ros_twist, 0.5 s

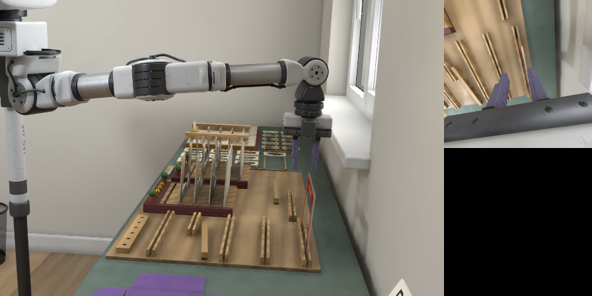R 924 -68 190, -1 0 -100, 100 0 -1, 32. Base. Camera 816 -1447 526, -6 97 -22, 100 7 3

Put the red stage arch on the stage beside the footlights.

twist: {linear: {x: 0.011, y: -0.005, z: 0.001}, angular: {x: 0.00, y: 0.00, z: 0.00}}
gripper: {position: 0.032}
cmd_vel: {linear: {x: 0.000, y: 0.000}, angular: {z: 0.000}}
